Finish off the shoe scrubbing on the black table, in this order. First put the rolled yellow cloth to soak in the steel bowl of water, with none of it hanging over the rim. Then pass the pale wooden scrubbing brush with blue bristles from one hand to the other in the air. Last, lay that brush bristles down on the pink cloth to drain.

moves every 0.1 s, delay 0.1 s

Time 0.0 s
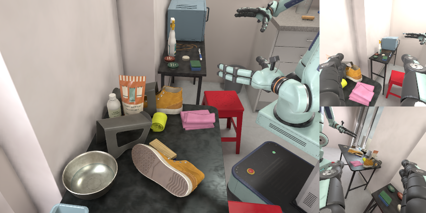C536 R631604603426507433435467569152t500408677i515590678m485590678e731552592 L578603459460507591591495541152t500592677i515409678m485409678e647534441

hold
L496503500498501501500t500496500i500504500m500504500
L489508501494501502500t500493500i500508500m500508500
L481514502489502503500t500490500i500510500m500510500
L475519503485503504500t500490500i500510500m500510500
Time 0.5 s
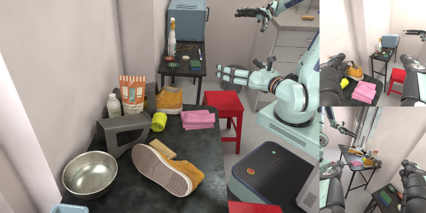C536 R631604603426507433435467569152t500408677i515590678m485590678e731552592 L574607459461514591592501539145t500585677i515418678m485418678e644534441

L471523503483504505500t500491500i500510500m500510500
L469524503482504505500t500493500i500504500m500504500
L468524503482503506500i500504500m500504500
L469524503482503506500t500493502i500508501m500508501
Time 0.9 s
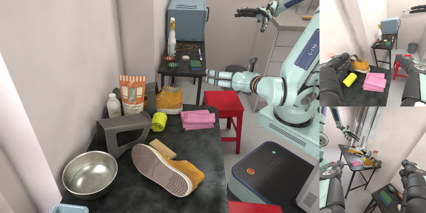C536 R631604603426507434435467569152t500408677i515590678m485590678e731552592 L561617461466533588594517530127t500575677i515426678m485426678e636534441

L469524503481503506500t500504500i500501500m500501500
L469524503481503506500t500502499i500499499m500499499
L469523504481503506500t500496500i500503500m500503500
L469524504481503505500t500479501i500516501m500516501
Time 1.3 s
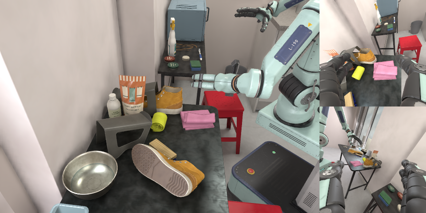C536 R631604603426507434435467569152t500408677i515590678m485590678e731552592 L548628462467552578593531518123t500574677i515429678m485429678e631535441

L469524504481503506500t500496500i500502500m500502500
L469524503481503506500t500506498i500494499m500494499
L469524504481503506500
L469524504481503506500t500506499
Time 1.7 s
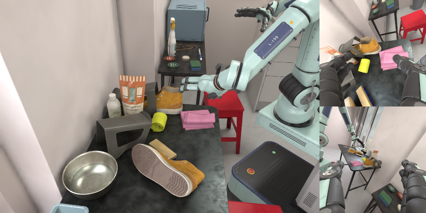C536 R631604603426507434435467569152t500408677i515590678m485590678e731552592 L535639463467569564591541503120t500572677i515430678m485430678e624536441

L470525504481503506500
L469525504481503506500
L469525504481503506500
L469525504481504506500
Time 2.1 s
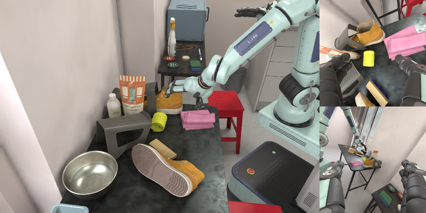C536 R631604603426507434435467569152t500408677i515590678m485590678e731552592 L523649465464580549588546488124t500574676i515428678m485428678e618538441

L471525505483503506500
L474525506485503505500
L480522506489502504500
L487518505493501503500
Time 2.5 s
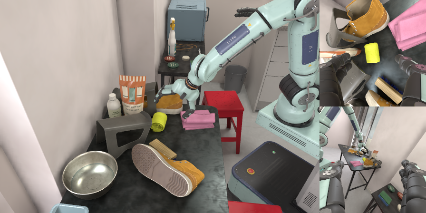C536 R631604603426507434435467569152t500408677i515590678m485590678e731552592 L511659466461586532583548473124t500574677i515428678m485428678e608541441

L494512504
hold
hold
hold
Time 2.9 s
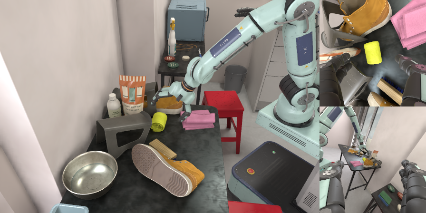C536 R631604603426507433435467569152t500408677i515590678m485590678e731552592 L509663468459587528582548471124t500574677i515428678m485428678e603543441

L500501500t500498500i500501500m500501500
L497507502t500494500i500504500m500504500
L493514504499501500500t500491500i500508500m500508500
L489522507t500490500i500510500m500510500
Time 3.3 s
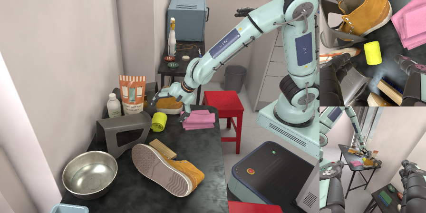C536 R631604603426507433435467569152t500408677i515590678m485590678e731552592 L507666468459587528582548470115t500569676i515432678m485432678e600545441

L487527509500501501500t500492500i500511500m500511500
L487526509500501501500t500494500i500511500m500511500
L489522507t500495500i500512500m500512500
L492516505t500495500i500512500m500512500
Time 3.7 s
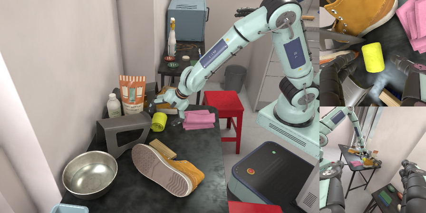C536 R631604603426507433435467569152t500408677i515590678m485590678e731552592 L502676471459587528582548469095t500561676i515443678m485443678e592549441

L495511503t500493500i500512500m500512500
L497506502t500492500i500512500m500512500
L498503502t500492500i500512500m500512500
L499502501t500491500i500512500m500512500
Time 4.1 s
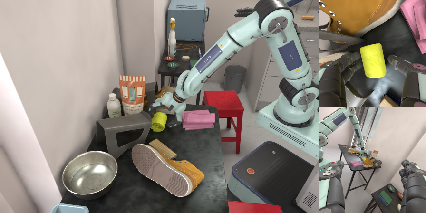C536 R631604603426507433435467569152t500408677i515590678m485590678e731552592 L501680473459587528582549469073t500553677i515458678m485458678e587553441

L499502500t500490500i500505500m500505500
L499502500t500489500i500505500m500505500
L499502501t500489500i500503500m500503500
L499503501t500493499i500506499m500506499
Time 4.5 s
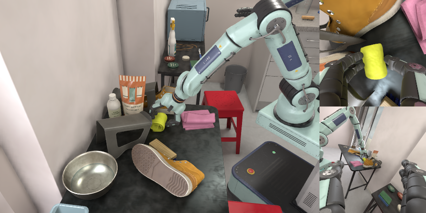C536 R631604603426507433435467569152t500408677i515590678m485590678e731552592 L500681473459587528581549469050t500539677i515467678m485467678e585554441

L499503501t500478494i500519495m500519495
L499503501t500464486i500531490m500531490
L499503501t500467487i500528491m500528491
L499503501t500479492i500520494m500521494
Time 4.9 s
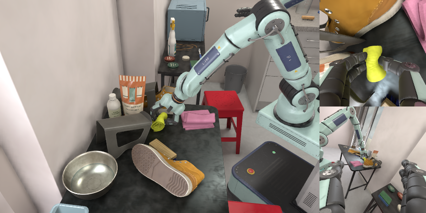C536 R631604603426507433435467569152t500408677i515590678m485590678e731552592 L499682473459587528581549469020t500522672i515480675m485479675e585554441

L499503501t500485495i500516496m500516496
L499503501t500490497i500512497m500513497
Lt500494499i500508498m500509498
Lt500499501i500504500m500505500
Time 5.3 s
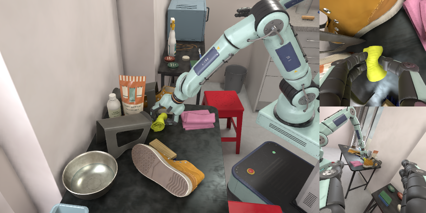C536 R631604603426507433435467569152t500408677i515590678m485590678e731552592 L499683474459587528581549469021t500524674i515481676m485480677e584555441

Lt500500501i500502500m500503500
Lt500501501i500502500m500503500
Li500502500m500503500
Lt500499500i500501500m500502500
Lt500499500
L500500500
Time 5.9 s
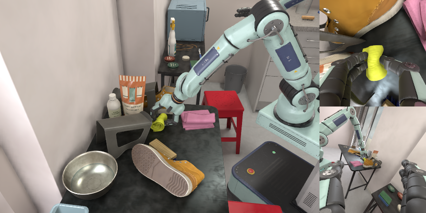C536 R631604603426507433435467569152t500408677i515590678m485590678e731552592 L499683474459587528581549469027t500529676i515479678m485479678e584555441

L502492499501497500500t500499500i500501500m500502500
L503482497503492500500t500499500
L506469496506488500500t500499500
L507459494507485500500m500502499
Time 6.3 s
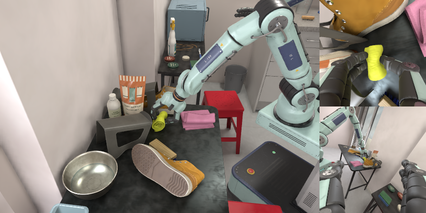C536 R630604603426507433435467569152t500408677i515590678m485590678e731552592 L500676473456585528584550479029t500530677i515479678m485478679e590551441

L505457489507483500500
L501461485507482501500
L496467479508482501500
L492472474508482500500
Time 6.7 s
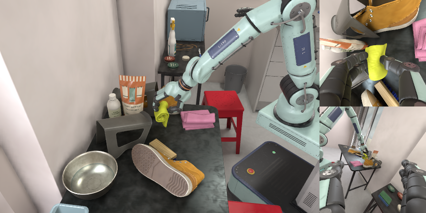C536 R631604603426507433435467569152t500408677i515590678m485590678e731552592 L501661468449582525586552503029t500530677i515479678m485478678e601544442

L487477467508482500500
L483481463507482501500
L480484461507482501500
L478485461507483501500
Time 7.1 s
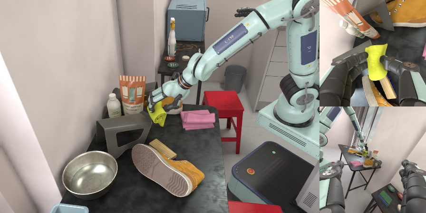C536 R631604603426507433435467569152t500408677i515590678m485590678e731552592 L494650451442579519579550535029t500530677i515479678m485478678e606542441

L477487461508483501500
L476489461508482501500
L475490463507482501500
L474491463507482501500
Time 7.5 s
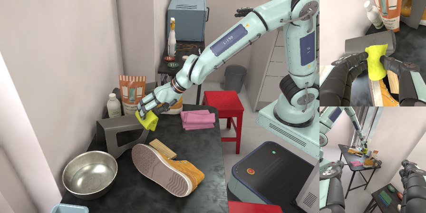C536 R631604603426507433435467569152t500408677i515590678m485590678e731552592 L485646437438577514569545556029t500530677i515479678m485478678e603544440

L473492464507482501500
L472494464507482501500
L470495465507482501500
L469496465507482501500
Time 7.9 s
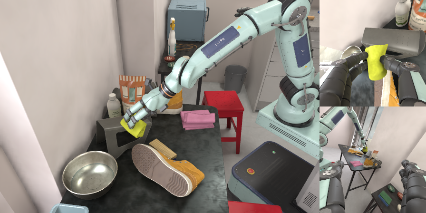C536 R631604603426507434435467569152t500408677i515590678m485590678e731552592 L472643419435576504549537579029t500530677i515479678m485478678e593549439

L468497466507482501500e474518498
L467498467507482501500
L466499466507482501500
L466499467507482502500
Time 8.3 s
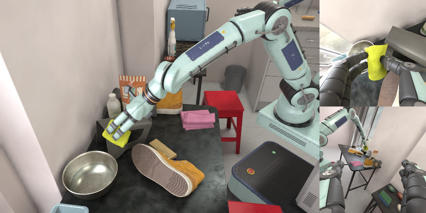C536 R631604603426507434435467569152t500408677i515590678m485590678e731552592 L458642404435576496526528592029t500530677i515479678m485478678e580558439

L467499467507482502500
L468499468507482501500
L470500471506484501500
L474502475505486501500
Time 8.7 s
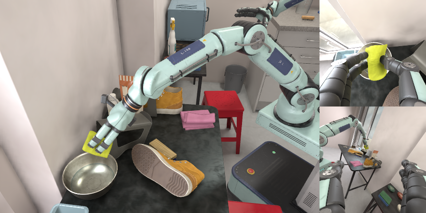C536 R631604603426507434435467569152t500408677i515590678m485590678e731552592 L446642392436576488504519598029t500530677i515479678m485478678e570569439

L483506483503490502500
L491510492502494502500
L497508498
hold
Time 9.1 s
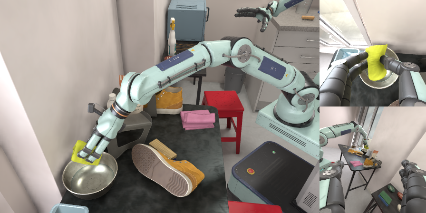C536 R631604603426507433435467569152t500408677i515590678m485590678e731552592 L439645386437576484492514599029t500530677i515479678m485478678e561581438

hold
hold
hold
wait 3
L500511500
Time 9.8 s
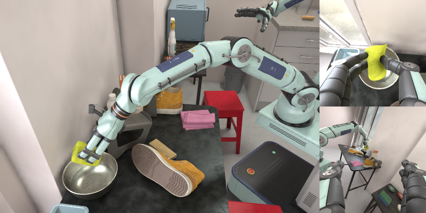C536 R631604603426507433435467569152t500408677i515590678m485590678e731552592 L439645386437576484492514599029t500530677i515479678m485478678e561581438

L499524499
L498540499500499500500
L497548499
L497547500
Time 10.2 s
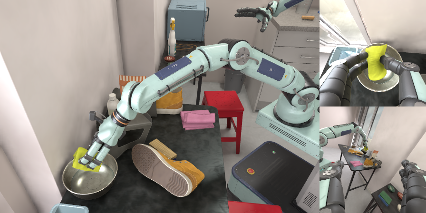C536 R631604603426507433435467569152t500408677i515590678m485590678e731552592 L439654386437576484491514599029t500530677i515479678m485478678e560584438

L497540499
L498529499
L498520500
L499509500
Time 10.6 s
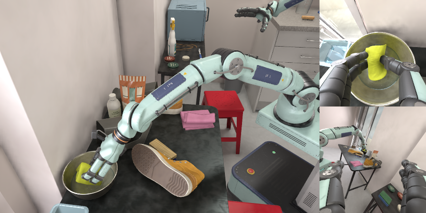C536 R630604603426507433435467569152t500408677i515590678m485590678e731552592 L438673385437576483491514599029t500530677i515479678m485478678e556592436

L500503500
hold
hold
hold
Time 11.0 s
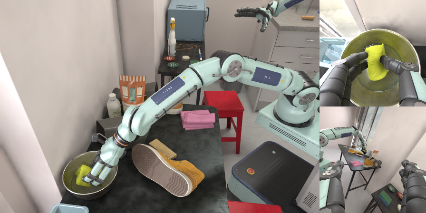C536 R631604603426507433435467569152t500408677i515590678m485590678e731552592 L437674385437576483491514599029t500530677i515479678m485478678e556593436

hold
L500499500
L500497500t500505501i500495501m500495501
L500493500t500525504i500471504m500472504
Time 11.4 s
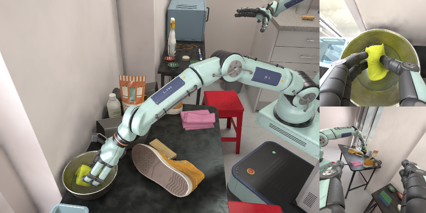C536 R631604603426507433435467569152t500408677i515590678m485590678e731552592 L437674385437576483491514599029t500530677i515479678m485478678e556593436

L501484500500502498500t500540501i500449501m500449501
L503474500499505495500t500542498i500449498m500449498
L506462502498508493500t500531497i500466496
L510454506498511491500t500517498
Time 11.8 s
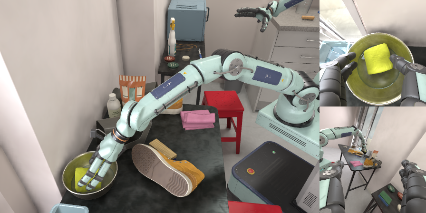C536 R631604603426507433435467569152t500408677i515590678m485590678e731552592 L438668385439578485495515599109t500566679i515435681m485434681e557591436

L519458514497513489500t500507499
L529470522497514487500
L536486530497513487500t500500499
L540499534497512488500
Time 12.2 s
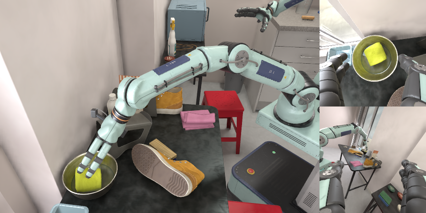C536 R631604603426507433435467569152t500408677i515590678m485590678e730552592 L448651393450586492517519597140t500583677i515420678m485420678e562579439

L542506536498512489500
L543507536498512489500
L543508536498512489500
L543508537498511489500
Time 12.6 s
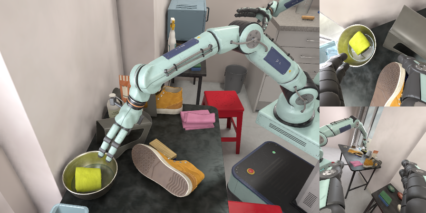C536 R631604603426507433435467569152t500408677i515590678m485590678e730552592 L463653406461592496534519592140t500582676i515420678m485420678e569568444

L542508537498511489500
L542508537497512489500
L543508537497512489500
L543508537498511488500
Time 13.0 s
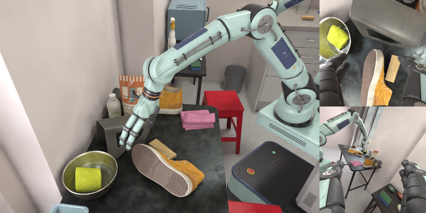C536 R631604603426507433435467569152t500408677i515590678m485590678e730552592 L483656423475597497553516583140t500582676i515420678m485420678e581555450

L542508537498511488500
L541509536498511489500
L536512532498510490500
L529515525498509492500
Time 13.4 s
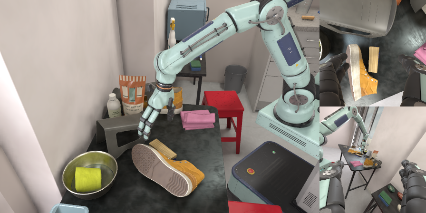C536 R631604603426507433435467569152t500408677i515590678m485590678e730552592 L501659438489599497568510573140t500582676i515420678m485420678e587550452

L516518514499506494500
L506517505
L500511501
hold
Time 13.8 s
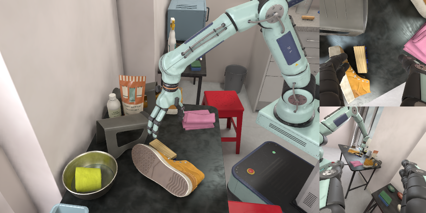C536 R631604603426507433435467569152t500408677i515590678m485590678e731552592 L507666443495600496573506568140t500582676i515420678m485420678e586551453

hold
hold
L498508499
L496517498
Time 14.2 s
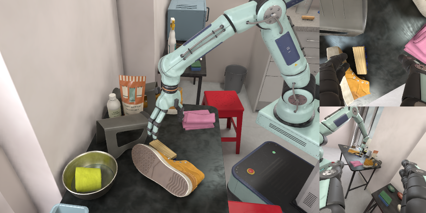C536 R631604603426507433435467569152t500408677i515590678m485590678e731552592 L506668443495600496573506568140t500582676i515420678m485420678e585552454

L495526497499500500500
L494530497
L495527497
L496522497
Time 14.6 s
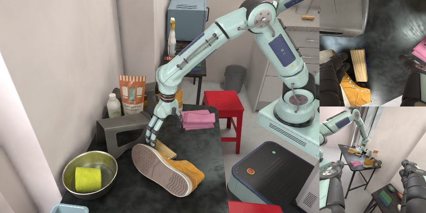C536 R631604603426507433435467569152t500408677i515590678m485590678e731552592 L504678442496600495573506568140t500582676i515420678m485420678e580556455

L498516497
L499512498
L499507499
hold
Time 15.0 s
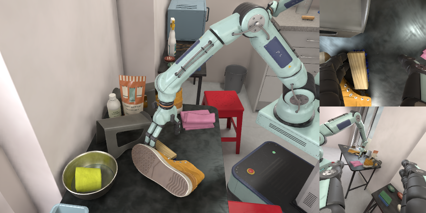C536 R631604603426507433435467569152t500408677i515590678m485590678e731552592 L503685440496600495573507568140t500582676i515420678m485420678e575560456

hold
hold
L500499501500501500500t500496501i500503500m500503500
Lt500492501i500506500m500506500
L499499499t500489500i500509500m500509500
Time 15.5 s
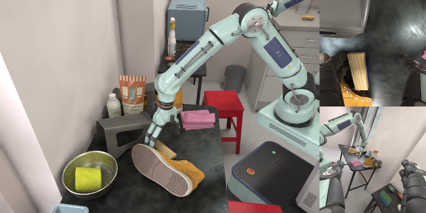C536 R631604603426507433435467569152t500408677i515590678m485590678e731552592 L503685441495600495574507567137t500581677i515421678m485421678e575560456

L498500498500500501500t500490500i500510500m500510500
L497500497t500493500i500511500m500511500
L497500497t500495500i500511500m500511500
L497500497t500495500i500511500m500511500
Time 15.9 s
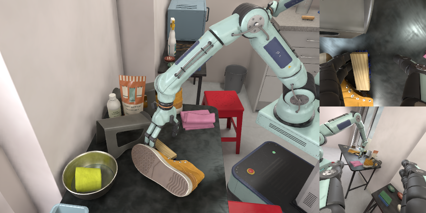C536 R631604603426507433435467569152t500408677i515590678m485590678e731552592 L502685440494600495574507567113t500569677i515434678m485434678e575560456

L497500497499500501500t500494500i500511500m500511500
L497500497t500493500i500512500m500512500
L498500498499500501500t500492500i500512500m500512500
L498500497499500501500t500492500i500512500m500512500
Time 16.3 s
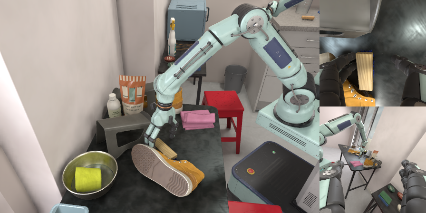C536 R631604603426507433435467569152t500408677i515590678m485590678e731552592 L501685439493600494574509567092t500562677i515448678m485447678e574561456

L497500497499500501500t500491500i500511500m500512500
L497499497499500502500t500491500i500511500m500512500
L497500498498500502500t500491500i500512500m500512500
L497500498498500502500t500491500i500512500m500512500
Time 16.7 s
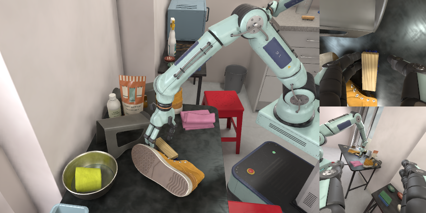C536 R631604603426507433435467569152t500408677i515590678m485590678e731552592 L499685437491599492573512567065t500550677i515463678m485462678e574561456

L497500498498500502500t500490500i500512500m500512500
L498500497t500489500i500511500m500512500
L499500498499500501500t500489500i500506500m500506500
L499500499499500501500t500499499i500501499m500501499
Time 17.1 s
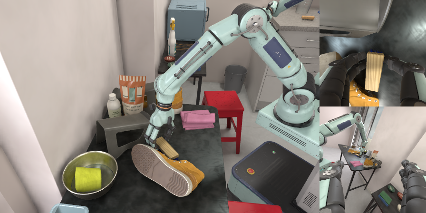C536 R631604603426507433435467569152t500408677i515590678m485590678e731552592 L498685436489599490573515567043t500539677i515475678m485473679e574560457

Lt500485496i500511496m500513495
Lt500469489i500523491m500526490
Lt500458482i500531486m500534485
Li500529487m500533486
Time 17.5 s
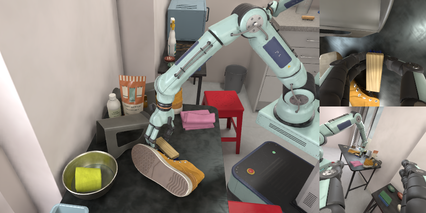C536 R631604603426507433435467569152t500408677i515590678m485590678e731552592 L498685436488599490573515567039t500537676i515478677m485475678e574560457

Lt500458482i500530487m500534486
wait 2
R494501492502501499500t500503500i500497500m500497500 L502495501501496500500
R488503483503502498500t500507500i500493500m500493500 L504490503503492500500
R482503473505502497500t500510500i500491500m500491500 L505484505505488500500
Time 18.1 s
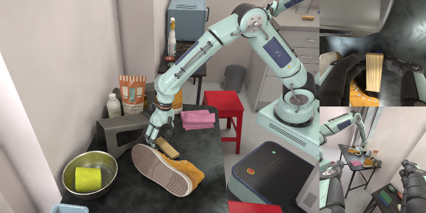C536 R629605601425509434436467569152t500410677i515588678m485588678e730550590 L499683437489599490570515570038t500537676i515478677m485475678e575559457

R478505468507503496500t500510500i500490500m500490500 L507480506506485500500
R474505464508503496500t500509500i500490500m500490500 L507478507506484500500
R473505463508504495500t500507500i500489500m500489500 L508479508507483499500
R472506462508504495500t500506499i500490499m500490499 L509481510507483499500
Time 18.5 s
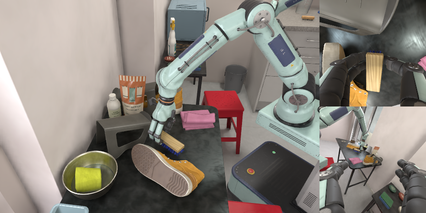C536 R620607589424517438436464568133t500422677i515577679m485577679e730546584 L501676439490599496556509582038t500537676i515478677m485475678e580556456

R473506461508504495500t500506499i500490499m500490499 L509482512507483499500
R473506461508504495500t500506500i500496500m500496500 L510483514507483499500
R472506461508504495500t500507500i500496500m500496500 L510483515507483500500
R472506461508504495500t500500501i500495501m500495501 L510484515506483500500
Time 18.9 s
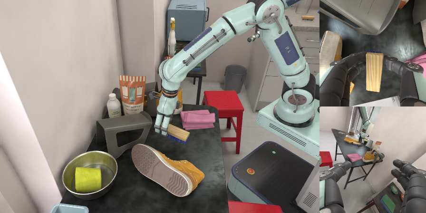C536 R609610573422529444437461567113t500429677i515565678m485565678e728542576 L505669444490599504534500594038t500537676i515477677m485475678e585551454

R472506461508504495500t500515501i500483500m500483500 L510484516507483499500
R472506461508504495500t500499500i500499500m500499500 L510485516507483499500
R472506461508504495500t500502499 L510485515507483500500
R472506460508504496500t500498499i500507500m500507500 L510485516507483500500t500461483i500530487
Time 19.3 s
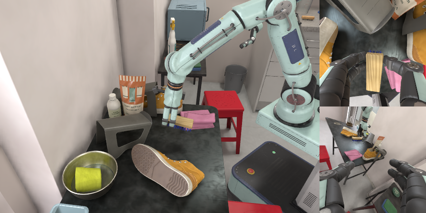C536 R595613555423542453437458565098t500437678i515557678m485557678e723539568 L509661452488599512505489599000t500513668i515493671m485493672e594546451

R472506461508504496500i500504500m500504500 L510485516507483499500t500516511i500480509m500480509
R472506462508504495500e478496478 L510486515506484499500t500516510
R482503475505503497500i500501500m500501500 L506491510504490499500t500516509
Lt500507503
